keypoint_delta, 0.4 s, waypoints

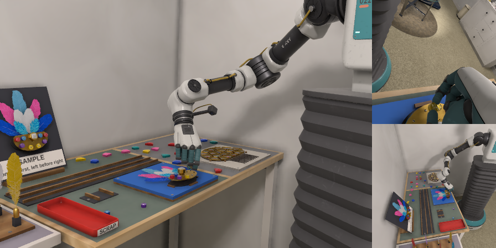R 29 335 1084, 0 100 0, 24 0 -97, 3, tips 17 33 107, 18 58 108, 6 44 67, -10 42 60, -22 41 55. Base. Camera 391, 1 18 98, 100 -4 0

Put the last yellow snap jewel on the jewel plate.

R500500499500501495498501504t500501499i500498499m500500499r500500500l501499499 B500500500
